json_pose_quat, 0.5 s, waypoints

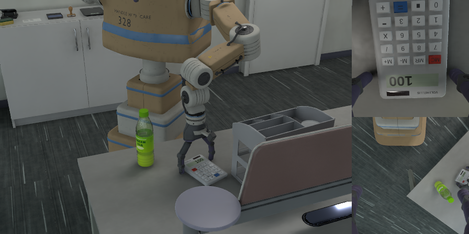R 286 46 473, 0 6 -100, 2 100 6, 126, tips 0 -74 146, 0 74 147. L 422 418 16, 2 6 -100, 93 -38 0, 105, tips 0 61 146, 0 -60 147. Camera 1449 920 785, -77 -43 -47, -49 87 0
{"right": {"position": [0.286, 0.046, 0.473], "rotation": [0.001, -0.012, -0.999, -0.031], "gripper": 0.126, "thumb": [0.000, -0.074, 0.146], "index": [0.000, 0.074, 0.147]}, "left": {"position": [0.422, 0.418, 0.016], "rotation": [0.018, -0.829, -0.558, -0.024], "gripper": 0.105, "thumb": [0.000, 0.061, 0.146], "index": [0.000, -0.060, 0.147]}}

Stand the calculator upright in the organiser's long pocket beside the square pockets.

{"left": {"gripper": 0.080, "thumb": [0.000, 0.053, 0.147], "index": [0.000, -0.043, 0.146]}}
